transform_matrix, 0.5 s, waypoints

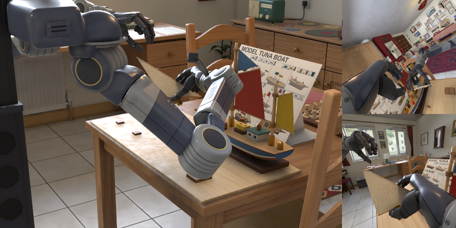R 425 10 231, -38 71 -60, 67 66 36, 71, tips 15 4 124, 23 89 125, 6 90 125, -10 42 58, -21 41 53. L 372 114 360, 37 -53 -76, -44 63 -65, 26, tips 15 -25 124, 24 -66 125, 6 -66 125, -9 -40 67, -21 -39 59. Base. Camera -359 -1230 651, 50 81 -32, 85 -52 -1
right matrix: -0.645 0.666 -0.375 0.425 0.264 0.655 0.708 0.010 0.717 0.358 -0.598 0.231; gripper: 0.071; thumb: 0.015 0.004 0.124; index: 0.023 0.089 0.125; middle: 0.006 0.090 0.125; ring: -0.010 0.042 0.058; little: -0.021 0.041 0.053
left matrix: -0.822 -0.436 0.367 0.372 -0.570 0.627 -0.531 0.114 0.002 -0.645 -0.764 0.360; gripper: 0.026; thumb: 0.015 -0.025 0.124; index: 0.024 -0.066 0.125; middle: 0.006 -0.066 0.125; ring: -0.009 -0.040 0.067; little: -0.021 -0.039 0.059
base: 0.000 0.000 0.000

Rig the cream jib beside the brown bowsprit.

right matrix: -0.732 0.398 -0.553 0.432 -0.071 0.763 0.642 0.050 0.677 0.509 -0.531 0.264; gripper: 0.056; thumb: 0.015 0.011 0.125; index: 0.023 0.086 0.125; middle: 0.006 0.086 0.125; little: -0.022 0.041 0.052
left matrix: -0.822 -0.437 0.366 0.373 -0.570 0.627 -0.531 0.110 0.003 -0.645 -0.764 0.354; gripper: 0.021; thumb: 0.015 -0.029 0.124; index: 0.023 -0.065 0.125; middle: 0.006 -0.065 0.125; ring: -0.009 -0.040 0.065
